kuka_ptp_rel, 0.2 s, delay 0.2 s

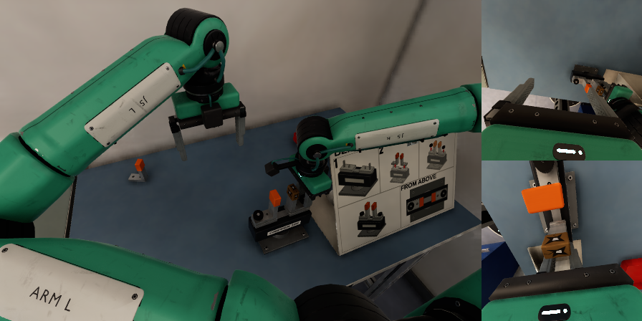R joints 101 -19 -109 78 -77 74 -27, 458 237 120, 4 -6 -100, 86 50 1, 24. L joints 131 86 -108 120 -76 107 -113, 410 456 317, 0 -1 -100, 50 -87 1, 110. Torso joints 673. Base. Camera 40 334 648, 71 12 -70, 15 -99 -2

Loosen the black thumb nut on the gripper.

R: PTP_REL {A1 -0.41, A2 0.63, A3 0.51, A4 0.94, A5 -1.31, A6 -0.35, A7 -11.13}
R: GRIP(0.4)
